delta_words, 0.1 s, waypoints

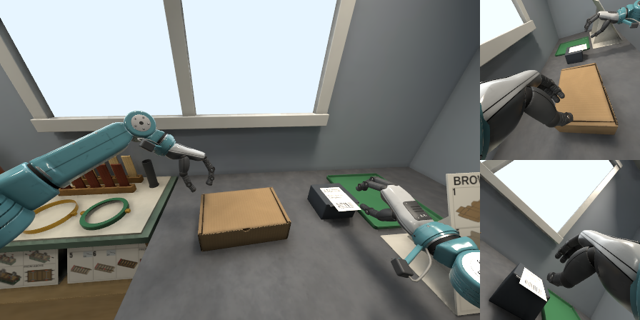R 346 306 343, -6 58 81, -4 -82 58, 34, tips 15 22 124, 21 71 125, 4 72 125. L -117 294 388, 23 93 -29, -81 2 -58, 36, tips 15 -22 125, 21 -72 125, 4 -73 126. Base. Head 0 29. Camera 1258, 0 48 88, 100 0 0

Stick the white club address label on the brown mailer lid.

R down 50 near 10 tipaway 6 ccw 1 tipleft 1 open 1t500500500i500500500m500500500 L down 1 away 1 tipnear 1 open 1t500500500i500500500 B500499500 E503500
